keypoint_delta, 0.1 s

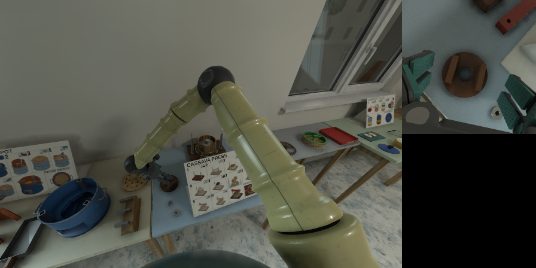R -217 665 490, 34 86 39, 74 1 -67, 105. Base. Camera 779, 0 60 80, 100 0 0

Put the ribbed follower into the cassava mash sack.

R509527508500499500500499500 B500500500
